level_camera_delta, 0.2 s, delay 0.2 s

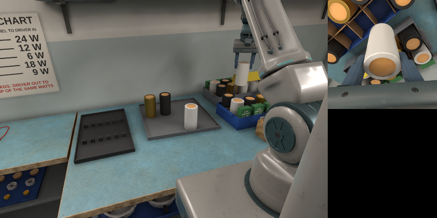R 371 249 922, 6 98 19, -96 1 27, 55. Base. Camera 486, -1 45 89, 100 3 0

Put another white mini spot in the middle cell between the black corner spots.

R558515491500494500490 B500500500
